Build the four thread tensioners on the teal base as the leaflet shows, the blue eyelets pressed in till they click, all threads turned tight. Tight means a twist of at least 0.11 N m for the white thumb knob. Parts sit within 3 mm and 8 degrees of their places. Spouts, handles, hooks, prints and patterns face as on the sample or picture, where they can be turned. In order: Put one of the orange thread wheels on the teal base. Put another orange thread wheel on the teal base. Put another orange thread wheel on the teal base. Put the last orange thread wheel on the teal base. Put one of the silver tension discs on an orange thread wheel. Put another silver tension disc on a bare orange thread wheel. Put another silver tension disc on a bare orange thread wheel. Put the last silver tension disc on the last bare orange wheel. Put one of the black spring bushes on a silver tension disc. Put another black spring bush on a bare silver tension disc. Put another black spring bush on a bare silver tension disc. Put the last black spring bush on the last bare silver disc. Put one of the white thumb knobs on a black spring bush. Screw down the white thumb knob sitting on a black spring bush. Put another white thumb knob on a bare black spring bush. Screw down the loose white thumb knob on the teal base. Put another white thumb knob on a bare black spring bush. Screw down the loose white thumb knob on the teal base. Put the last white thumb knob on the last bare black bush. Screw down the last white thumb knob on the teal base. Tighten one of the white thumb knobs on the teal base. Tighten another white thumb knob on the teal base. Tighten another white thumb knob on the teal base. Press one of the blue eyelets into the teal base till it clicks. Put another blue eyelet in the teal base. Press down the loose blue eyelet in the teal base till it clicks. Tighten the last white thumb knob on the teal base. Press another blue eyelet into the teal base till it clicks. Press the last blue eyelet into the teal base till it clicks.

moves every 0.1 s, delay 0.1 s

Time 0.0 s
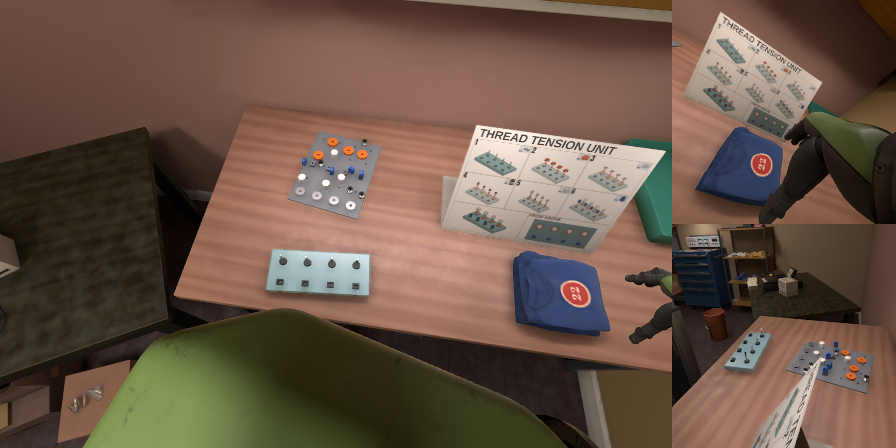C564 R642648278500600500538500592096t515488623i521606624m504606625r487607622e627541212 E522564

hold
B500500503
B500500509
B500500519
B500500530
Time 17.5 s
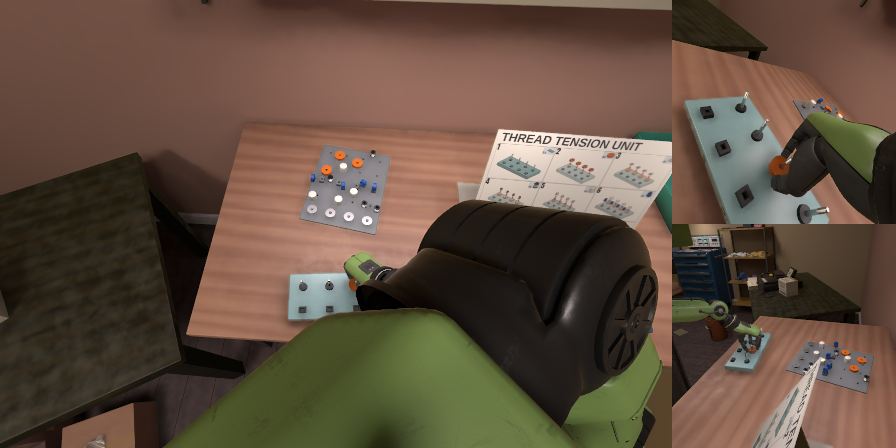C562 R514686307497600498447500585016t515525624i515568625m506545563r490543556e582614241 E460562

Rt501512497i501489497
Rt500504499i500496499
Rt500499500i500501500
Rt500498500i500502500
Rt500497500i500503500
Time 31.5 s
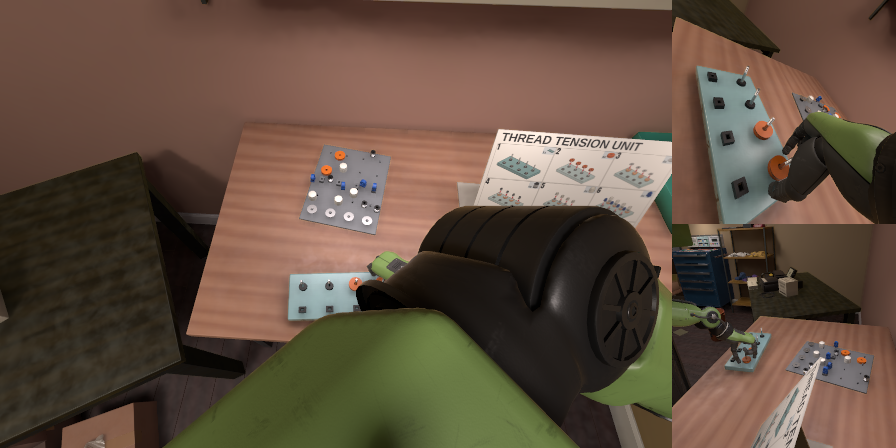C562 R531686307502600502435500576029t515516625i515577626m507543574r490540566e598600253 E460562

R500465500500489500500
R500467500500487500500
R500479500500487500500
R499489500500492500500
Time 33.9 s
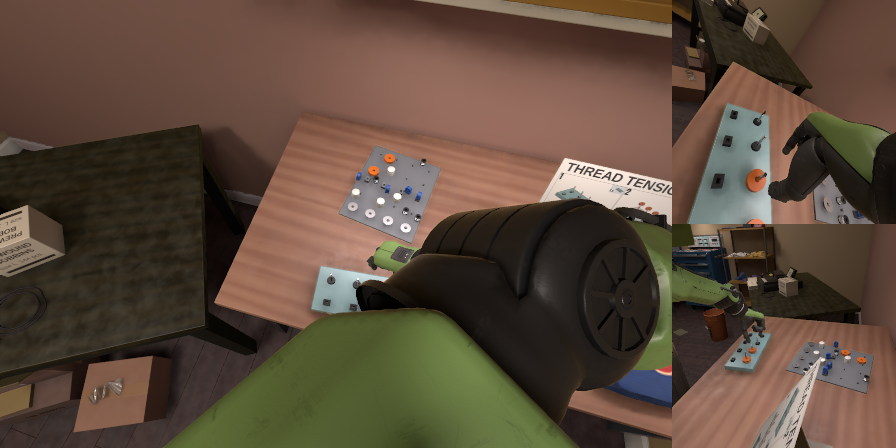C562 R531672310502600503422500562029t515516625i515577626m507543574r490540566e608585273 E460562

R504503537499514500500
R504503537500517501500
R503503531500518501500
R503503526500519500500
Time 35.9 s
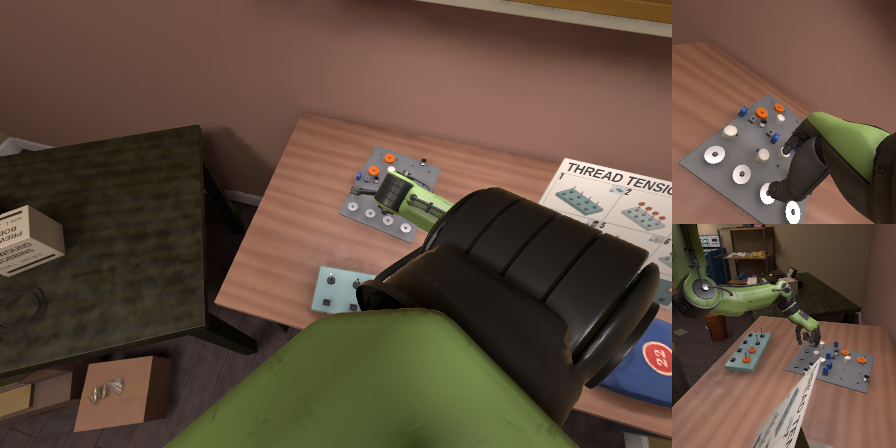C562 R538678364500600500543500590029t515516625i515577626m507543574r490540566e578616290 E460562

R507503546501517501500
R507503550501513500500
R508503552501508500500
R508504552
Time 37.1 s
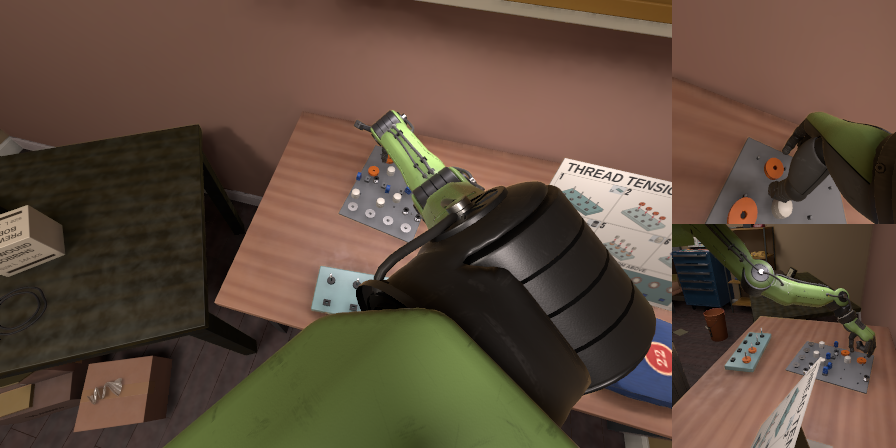C562 R544685409497600502557500582029t515516625i515577626m507543574r490540566e549612319 E460562

R501500500
R501501500
R503505503500498500500
R504509506500496500500
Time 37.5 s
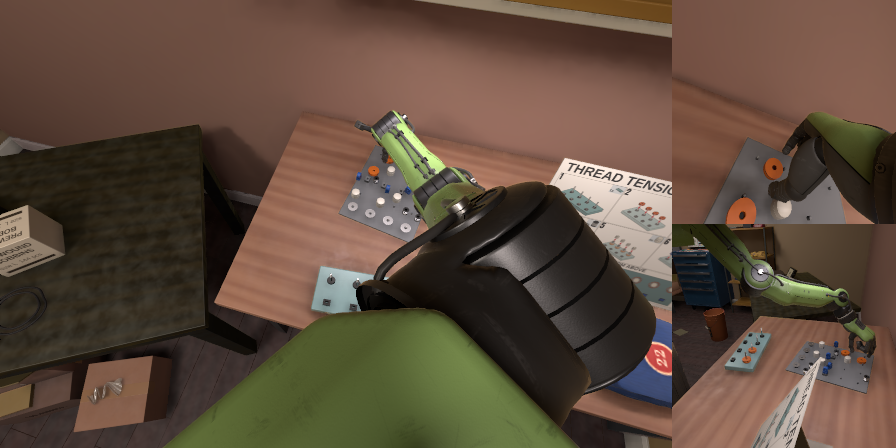C562 R545685409497600502557500582029t515516625i515577626m507543574r490540566e549612319 E460562

R503512505500496500500
R501512502500496500500
R499510500500496500500
R499507499500496500500
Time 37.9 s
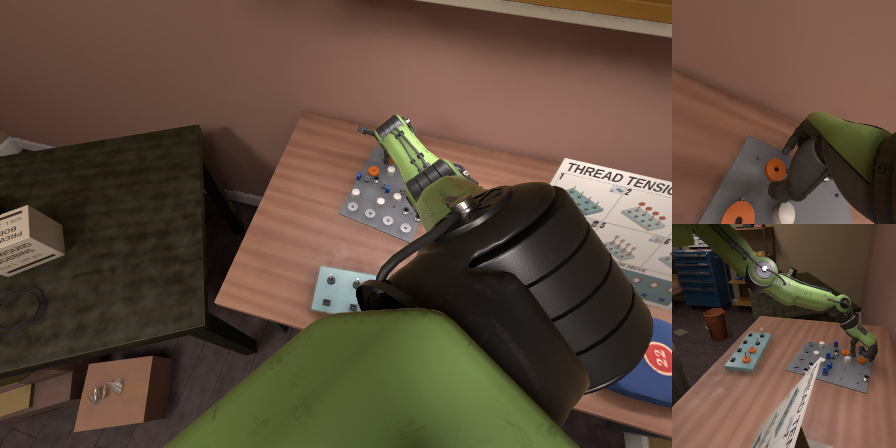C562 R546690411497600502551500586029t515516625i515577626m507543574r490540566e544610323 E460562

R500505499
R500503500500499500500
hold
R500501500
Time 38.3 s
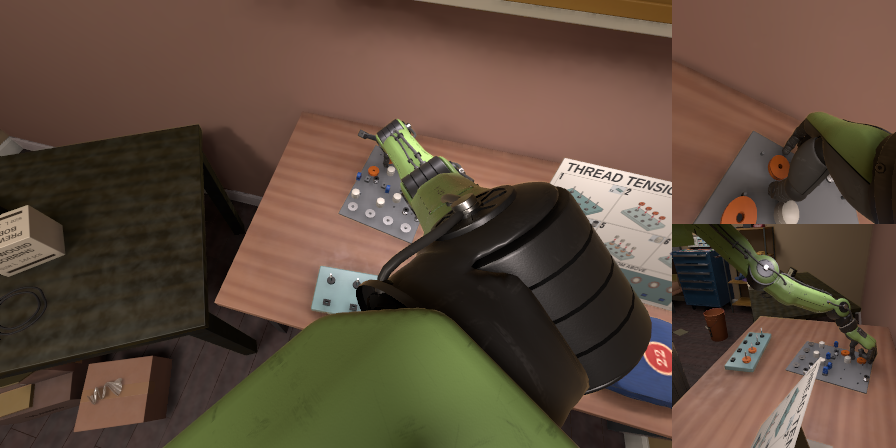C562 R546692411497600502549500587029t515516625i515577626m507543574r490540566e543609324 E460562

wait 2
Rt500505500i500494500
hold
Rt500505500i500494500
Rt500505500i500493500
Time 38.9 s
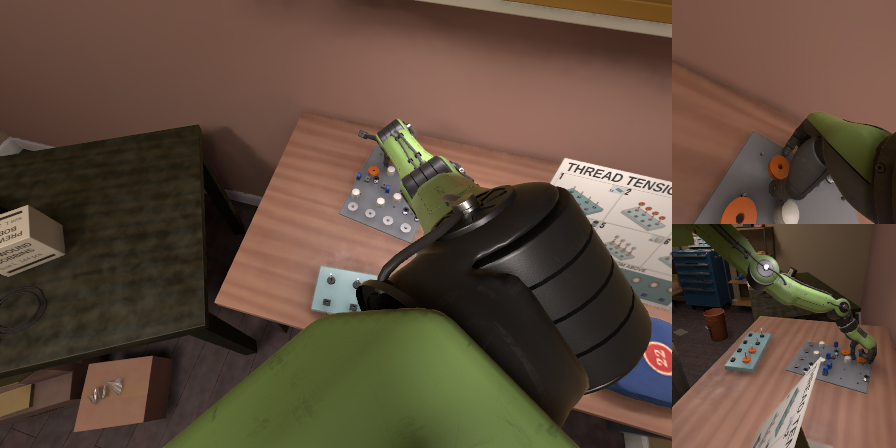C562 R546692411497600502549500587024t515519625i515574626m507543574r490540566e543609323 E460562

Rt500505500i500493500
Rt500505500i500493500
Rt500501499i500496499
Rt500506498i501491497m500500499r500500499
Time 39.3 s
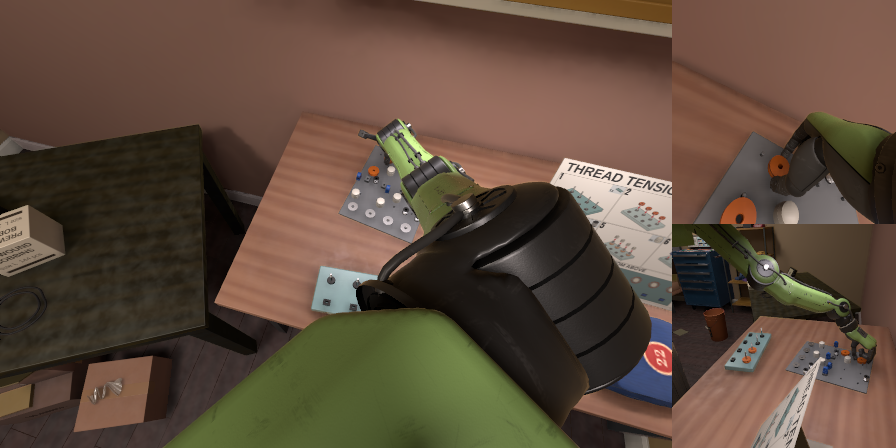C562 R546692411497600502549500587018t515523625i514569626m507543574r490540566e543609323 E460562

Rt501512497i502486496m500500497r500500497
Rt501516496i502485496
Rt501514497i502487497m500500497r500500497
Rt501515497i502486497m500500497r500500497
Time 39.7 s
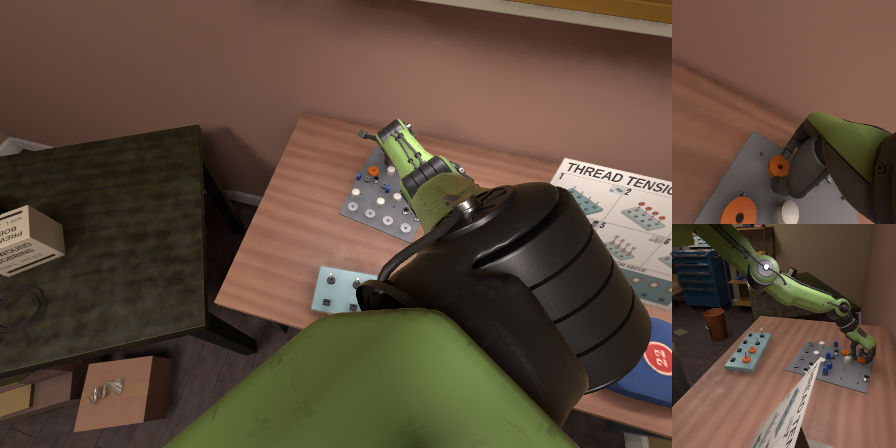C562 R546692411497600502549500587016t515524624i515567625m507543571r490540563e543609323 E460562

Rm500500497
Rm500500497r500500497
Rm500500497
Rm500500497r500501497
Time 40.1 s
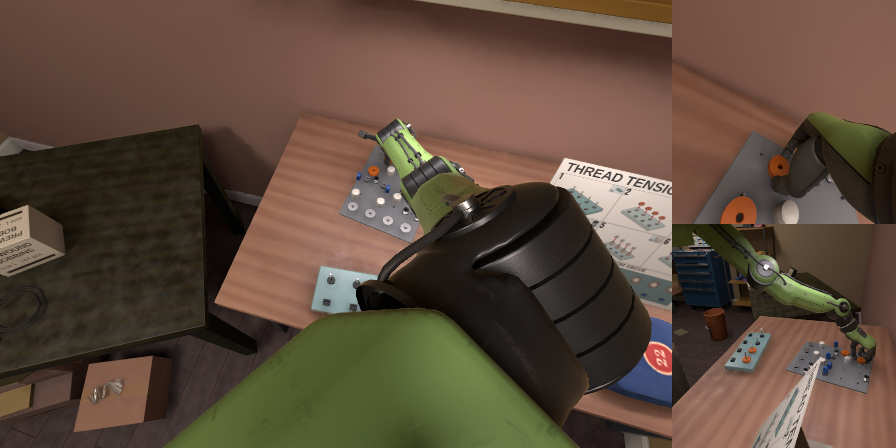C562 R546692411497600502549500587016t515524624i515567626m507544567r490540560e543609324 E460562

R499498500500501500500
R499492500500503500500m500500497r500501498
R499483496500507500500t501512497i502487496m500501498r500501498
R496476487500511500500t501507499i502492498
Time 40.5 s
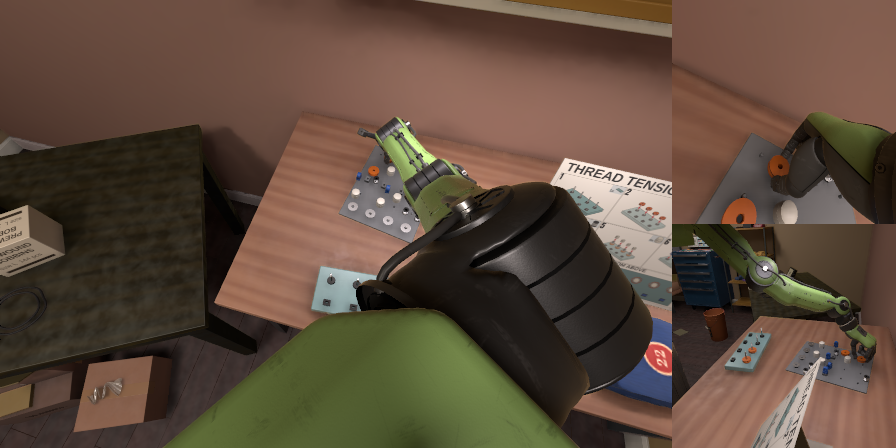C562 R546688410497600502553500585016t515524624i515568626m507544564r490542557e547611321 E460562

R493475477500511500500r500501500
R490482464500507500500t500509498
R486490453t501511498i501490498r500501500
R485494448500497500500t501512497i501489497
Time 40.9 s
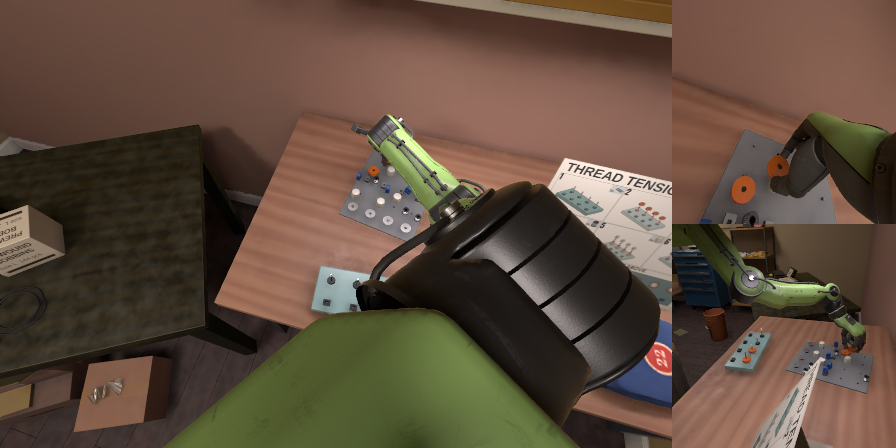C562 R542680396498600503562500578017t515524624i515568626m507544563r490543557e559616309 E460562

R485494449500493500500t501513497i501487497
R484495450499488500500t502515496i502485496m500501499
R484496452499485500500
R485496455499483500500
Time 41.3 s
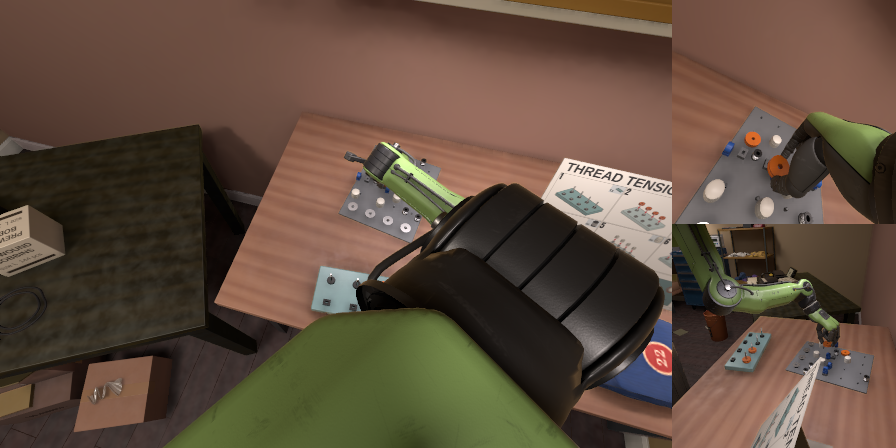C562 R536677374497600502549499587017t515525624i515568625m507545563r490543556e572617294 E460562

R486497459499481500500t501514497
R487497463500481501500
R488497465500481501500
R489498466499481500500t501513497i502486496
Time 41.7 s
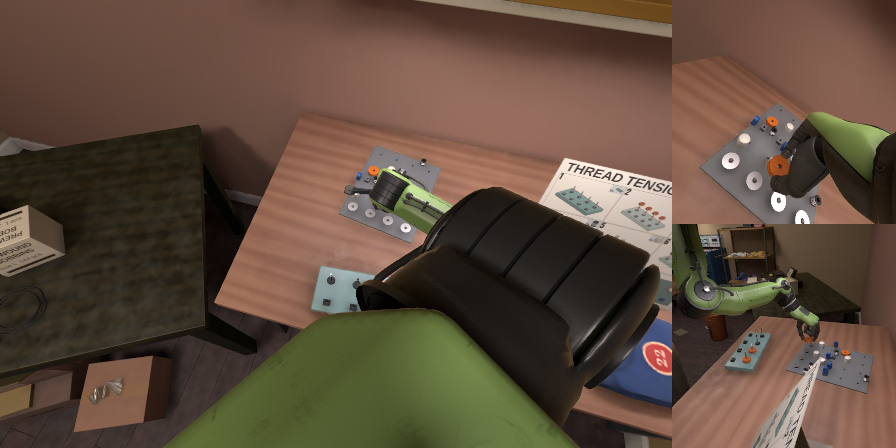C562 R531675358497600501523499597017t516524624i515567625m507545563r490543556e582614284 E460562

R490498467499482500500t500510498i501489498r500500499
R490497467500482500500t500508498i501492498
R490497467500482500500t500506499i501493499m500499501r500500501
R490497466500482500500m500499502
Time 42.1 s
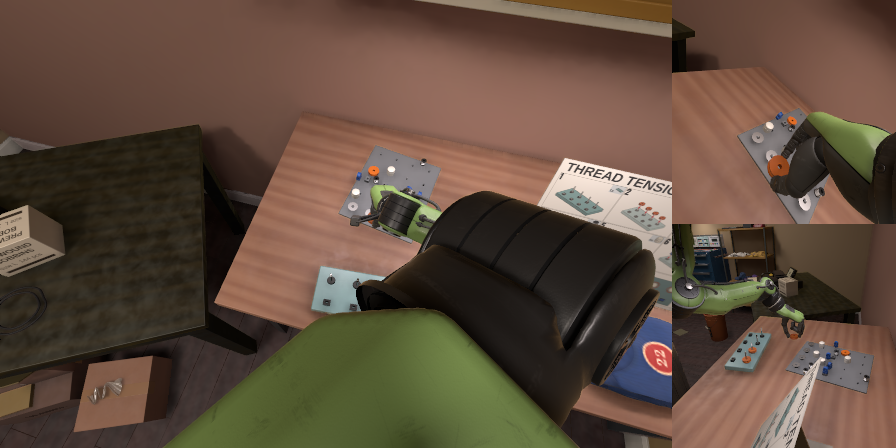C562 R526673344497600500495500600018t515524624i515568626m507545563r490543556e589610277 E460562

R489497464500482500500t500507499r500499502
R489496462500481500500
R489496459500481501500
R488495455499482501500t500508498i501492498
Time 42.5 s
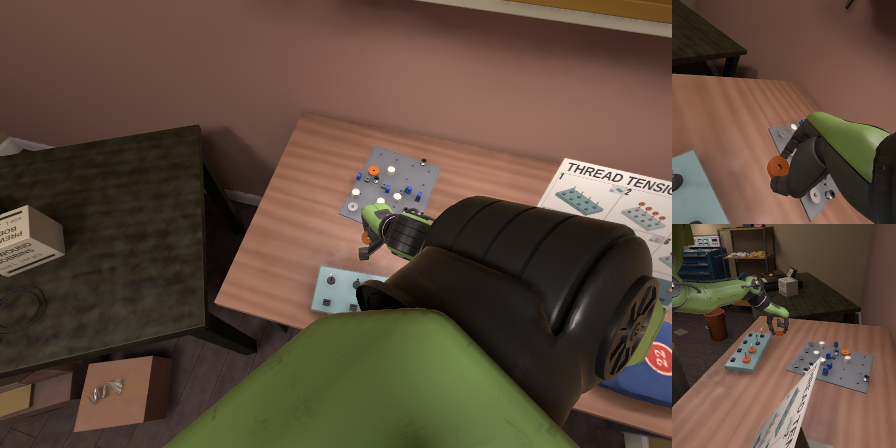C562 R522671328497600499467500595017t515524624i515568626m507544564r490542558e594607268 E460562

R487495453499484500500i501493498
R488497457500487500500
R491499465500490500500t501509499i501491498
R495503477500494500500m500500499r500501499
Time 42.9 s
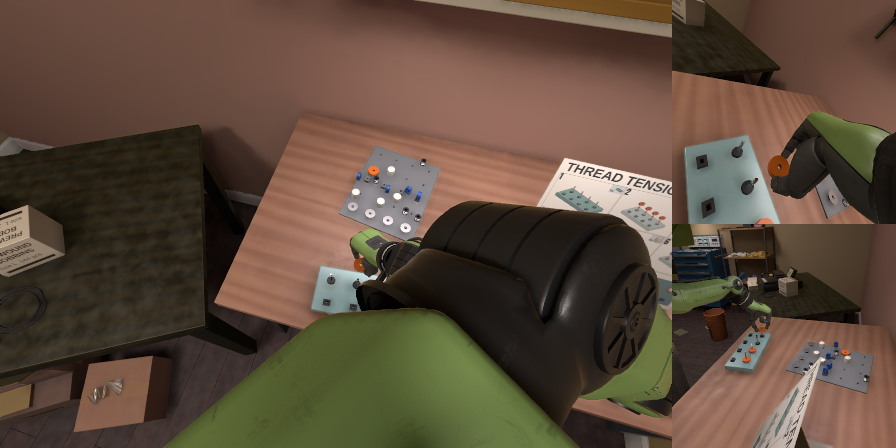C562 R517670312497600498450500587017t515524624i515568625m507544564r490542558e593607255 E460562

R498505487t501507499i501493499r500500499
R500504494m499500500
R501502498500500500500r500500501
Rm500500501r500500501
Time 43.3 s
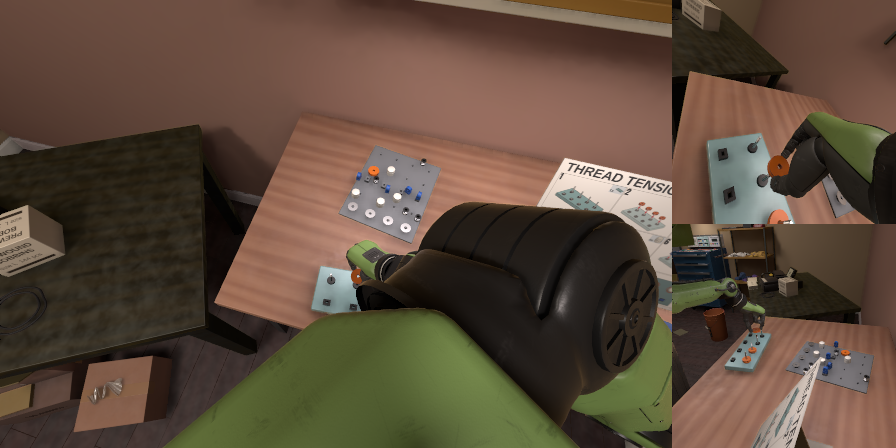C562 R515671307497600498447500585017t515524624i515568626m506544564r490542557e590608247 E460562

R500500499500500500500
R500501499
R500504500
R501507501
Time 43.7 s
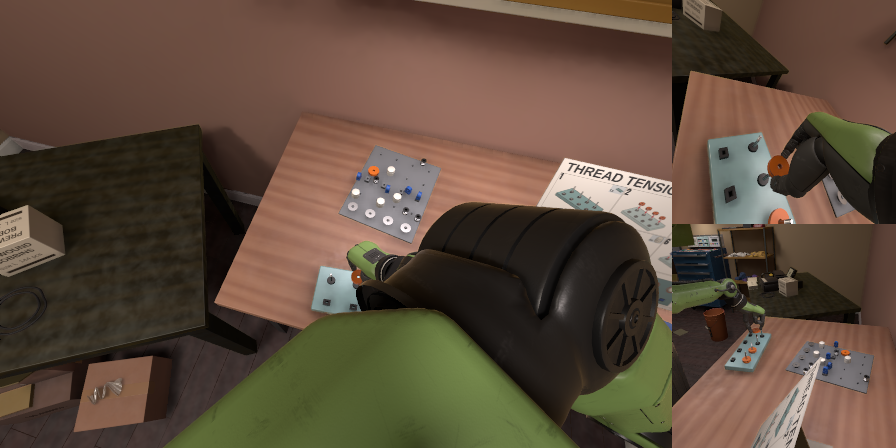C562 R516672307497600498447500585017t515524624i515568626m507544564r490543558e590608247 E460562

R500507501
R500507500
R500506500
R500504500
